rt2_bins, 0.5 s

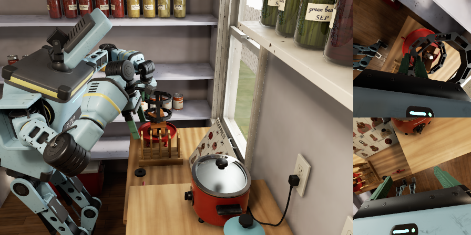R 443 -234 490, 26 0 -97, 0 -100 0, 110. L 340 451 292, -10 20 -98, 88 47 0, 17. Base. Camera 638 -1146 1004, -6 89 -46, 100 8 1

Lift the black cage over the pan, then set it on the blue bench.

0 128 128 128 128 128 128 0 128 128 137 128 128 128 236 128 128 128
